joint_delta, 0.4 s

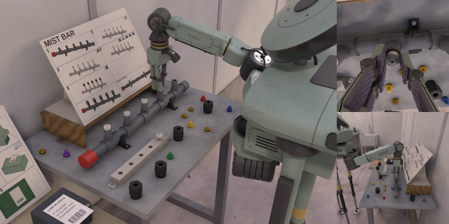R joints 72 107 -73 86 -74 107 -156, 697 -240 121, 0 0 -100, -10 -100 0, 20. Torso joints 578. Base. Camera -32 819 798, 46 -71 -53, -84 -55 0

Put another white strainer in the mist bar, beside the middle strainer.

R508510480508513477497490
